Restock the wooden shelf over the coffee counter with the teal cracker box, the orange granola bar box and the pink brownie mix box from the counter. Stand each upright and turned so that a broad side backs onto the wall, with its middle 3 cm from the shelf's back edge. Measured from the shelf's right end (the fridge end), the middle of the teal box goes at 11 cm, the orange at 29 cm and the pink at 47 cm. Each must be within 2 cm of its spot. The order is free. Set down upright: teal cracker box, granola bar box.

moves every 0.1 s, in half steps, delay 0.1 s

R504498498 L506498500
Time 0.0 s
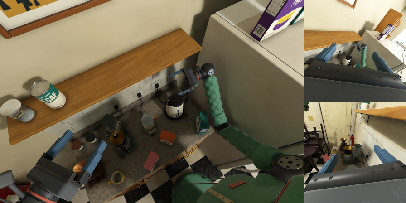C562 R519688377407516466463466586110e614781336 L447595278537522590592477468110e402669141

R506512484 L510518498497500500500
R510536464499502502500 L515552498495502503500
R515558444497502500500 L521580494492504503500
R517572429497502500500e523558416 L525598493489506504500
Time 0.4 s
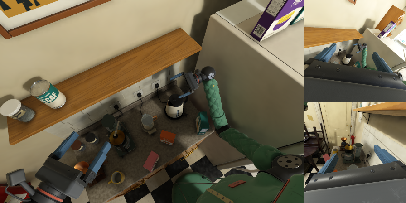C562 R519694372407515467463466587110e616784332 L449603278538525589592477468110e403669137

R518574425496504502500e524560406 L527608494488506505500
R519578426494504500500e530558399 L523612499486506504500
R520580429494504500500e536552399 L521612503486508504500
R521582431494504500500e539548393 L520612504485508505500
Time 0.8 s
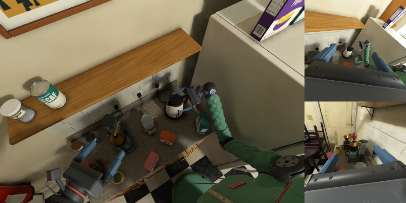C562 R523710356406514469466469589110e623797312 L453626277541534585591476466110e410669124

R524580430493504499500e540542391 L519612503482508505500
R527576430493504499500e542534388 L520610502482508505500
R530576430494504500500e546530381 L520612502481510507500
R532576427494506500500e549524375 L517612502481510507500
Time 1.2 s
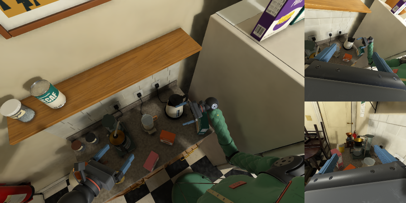C562 R528730339405512472470474592110e636809280 L457655278545547576589475463110e413668119

R535576430492506501500e549518372 L517610502481510507500
R538578430490506499500e550510368 L514614502479512508500
R540574434490506499500e551500369 L513612503478512510500
R543574434492508501500e554490366 L513614503478512510500
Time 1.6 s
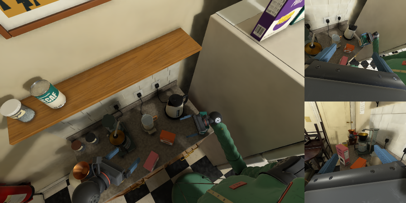C562 R535746324403511476475480595110e648811251 L459679278548560564587474459110e411669122

R550574434492508501500e558482362 L513614503478512510500
R555572434489508501500e555472365 L513614501478512510500
R560566441489508501500e554464372 L511610499478512510500
R564568442489508501500e554456375 L511612499478514510500
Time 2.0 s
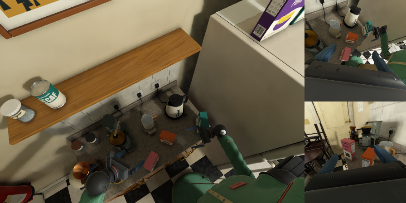C562 R546762311402509482481487597110e661805221 L461704279549572549585473455110e406673130

R572562446489508501500e555450380 L510612498479514511500
R579558450489510498500e554444387 L510612495481514513500
R584550456490508499500e549442402 L512612492484512512500
R581540465492506501500 L512608489487512512500
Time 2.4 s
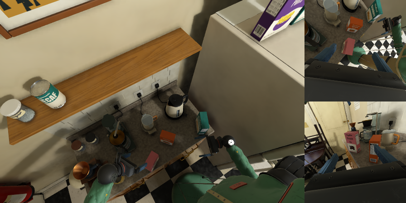C562 R560774301401508488487494599110e670796201 L463726278548580535583473450110e402678138

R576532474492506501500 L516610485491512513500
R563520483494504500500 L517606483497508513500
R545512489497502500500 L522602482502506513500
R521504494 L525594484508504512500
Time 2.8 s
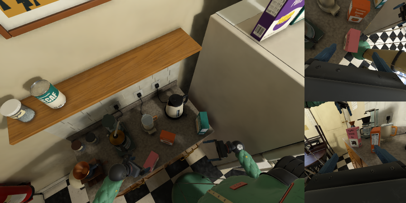C562 R575780296401507491491499600110e680784186 L466753275542586528581479445110e400686144

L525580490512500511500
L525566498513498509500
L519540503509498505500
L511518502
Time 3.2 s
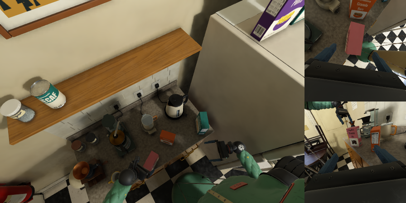C562 R576780295401507491491499600110e680784185 L471768274537586535582488444110e400690145

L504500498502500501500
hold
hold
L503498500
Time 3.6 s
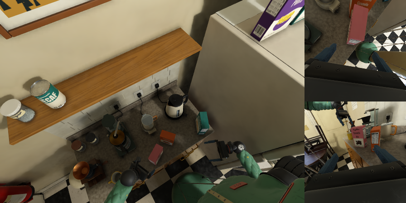C562 R576780295401507491491499600110e680784185 L471768274536586536582489444110e400690144

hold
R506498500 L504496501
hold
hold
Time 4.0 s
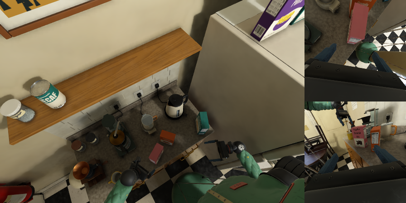C562 R576780296401507491491499600110e681783185 L471768274536586536582489444110e400690145

L507498504
L525500530502498504500
L542504561505496507500e482552578
L553522579506494508500e481570598
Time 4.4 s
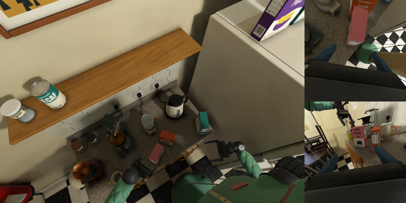C562 R576780295401507491491499600110e681783185 L474768278535586537582491444110e400693148

R504498501 L552542577506494511500e488578601
L545558561506496511500
L535564542506496508500
R501496496 L526556525
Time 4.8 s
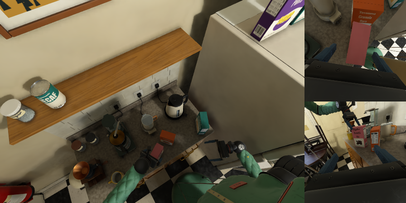C562 R576780296401507491491500600110e681783185 L484781295527587542585499447110e397712171

L520544517
L513524509
hold
R504500501
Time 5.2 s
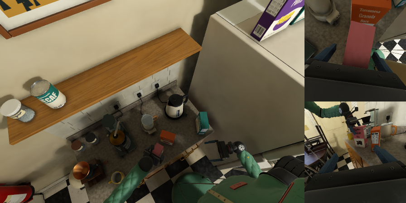C562 R576780295401507491491499600110e681783185 L486787297527586543585500448110e398717175

hold
L503498500
hold
L503498500500500500460
L503496500500500500460
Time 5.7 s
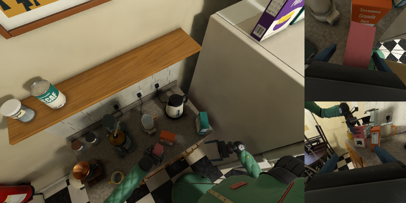C562 R576780295401507491491499600110e681784185 L486787297527586543585500448110e398717175

L503496500502500501460
L504498498502500501460
L504498498500500500460
L503496500500500500460
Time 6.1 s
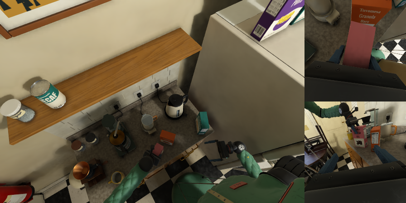C562 R576780295401507491491499600110e681784185 L487787297526586543585500448053e398718175

L503496500500500500490
L503496500500500500490
L502478501500500500490
L500446506
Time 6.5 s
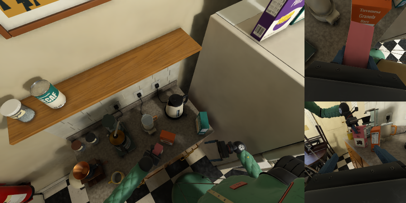C562 R576780295401507491491499600110e681784185 L486786297526586543585500448052e398717175

L497416513502500501500e489466506
L493398523e487460515
L489390530e489462522
R503498500 L487390536e489464525
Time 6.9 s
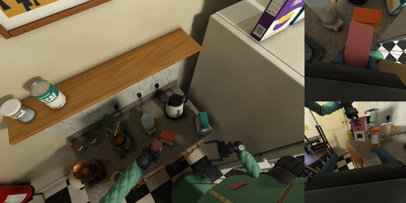C562 R576780295401507491491499600110e681783185 L484766302526587543585500448052e396710178

L487394536e491466529
L487394539e489468530
L487392539e491470535
L487392539e493468539
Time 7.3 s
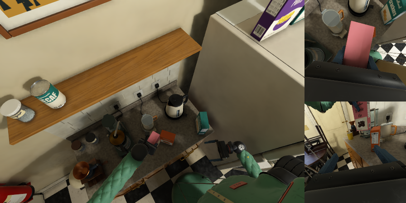C562 R576780296401507491491499600110e681783185 L481744310526587543585500448052e394703185

L488394538
L488390538
L487392536
L490388536
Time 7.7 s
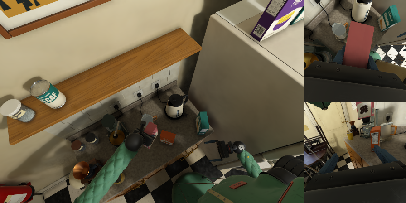C562 R576780296401507491491499600110e681783185 L478724317526586543585500448052e393698192

L491390535e496464544
L494392532e499460547
L493390529e500460545
L493386529e500458545
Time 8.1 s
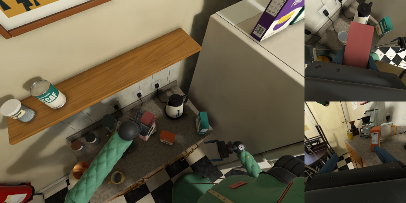C562 R576780296401507491491499600110e681783185 L475701325526587543585500448052e392690202

L495388527
L496390526
L497386524
L497388521
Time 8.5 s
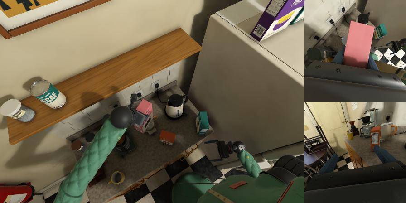C562 R576780296401507491491499600110e681783185 L473675331526587543585500448052e393679215

L498384520
L500388518e512450547
L500386518e511446542
L498386520e514446544
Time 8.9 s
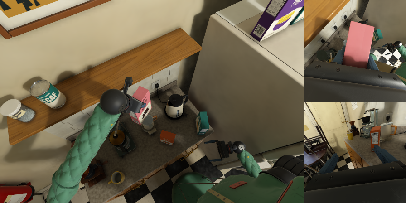C562 R576780296401507491491499600110e681783185 L472652336526586543585500448052e395668225

L497386524e517450550
L495388527e520448550
L488392538e523448552
L480402549e526450555
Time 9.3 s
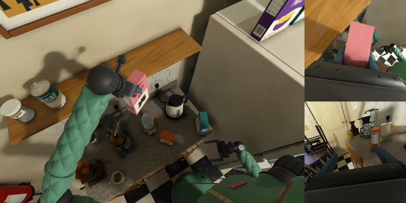C562 R576780296401507491491499600110e681783185 L470631341526586543585500448052e398659233

L472418566e528460556
L464442577e529470558
L456462589e529480558
L451480595e529488558
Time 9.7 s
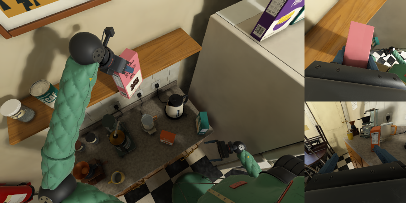C562 R576780296401507491491499600110e681783185 L462616356526586543585500447052e404649244

L452496591e528494554
L457504582
L462504570
L470506556
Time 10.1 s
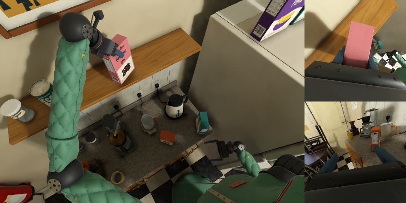C562 R576780296401507491491499600110e681783184 L451616377526586543585500447052e411646257

L483504538
L495502514
L502498501
hold
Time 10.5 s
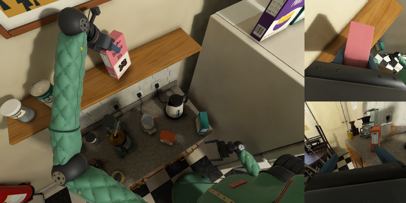C562 R576780296401507491491499600110e681783184 L448617382526586543585500448052e413646260

hold
hold
hold
L507494501
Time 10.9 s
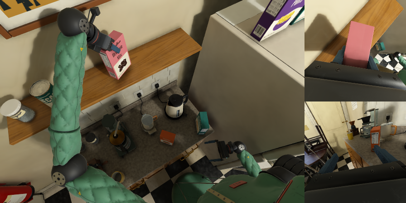C562 R576780296401507491491499600110e681783184 L448617382526586543585500448052e413646260

L507494498
hold
hold
hold
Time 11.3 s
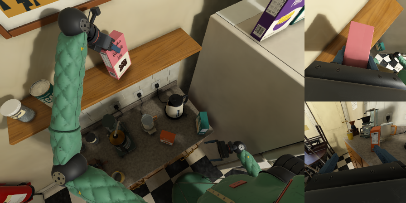C562 R576780296401507491491499600110e681783184 L448617382526586543585500448052e413646260

L503514497
L501532498
L500536497
L500524497
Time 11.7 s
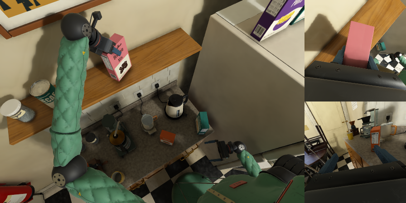C562 R576780296401507491491499600110e681783184 L448622382526586543585501448052e412648259

L501510496
L505498497
hold
hold
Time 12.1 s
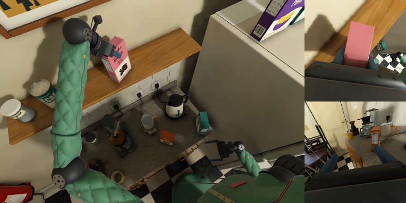C562 R576780295401507491491499600110e681783184 L447624382526586543585501448052e410650258

L506500500500500500530
hold
hold
L504496498
